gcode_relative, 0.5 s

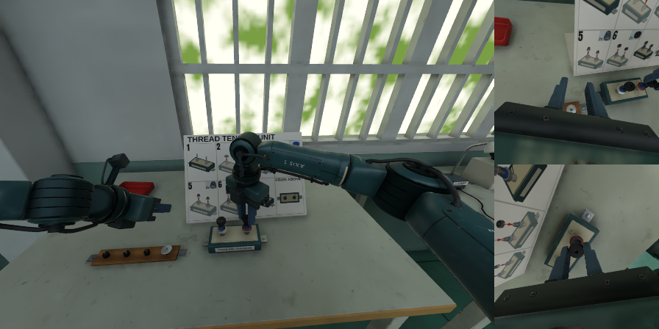R 483 -6 96, 0 0 -100, -68 -73 0, 25. L 470 220 148, 71 -20 -68, -28 -96 0, 32. Base. Camera 121 -1 450, 89 -1 -46, -1 -100 0

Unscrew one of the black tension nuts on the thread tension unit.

T1 G91 G1 X-0.3 Y0.1 Z0.3 A0.4 B0.1 C59.8 S16.3
